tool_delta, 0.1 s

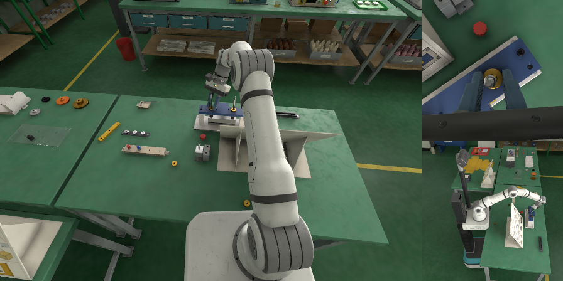R 3 631 679, -27 89 -36, -81 0 59, 24. Base. Head -2 53. Camera 764, 0 80 60, 100 0 0

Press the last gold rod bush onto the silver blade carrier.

R501501499500500500476 B500500500 E501500
